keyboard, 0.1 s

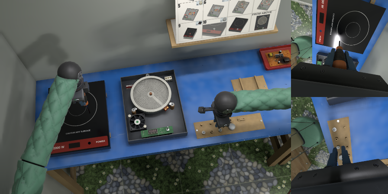R 263 1322 549, 0 100 0, -19 0 98, 14. L -322 1168 603, 0 100 0, -14 0 99, 29. Base. Camera 1415, -4 89 46, 100 5 0

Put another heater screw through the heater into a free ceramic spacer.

R> d5 f10 s1 e1 L> x29
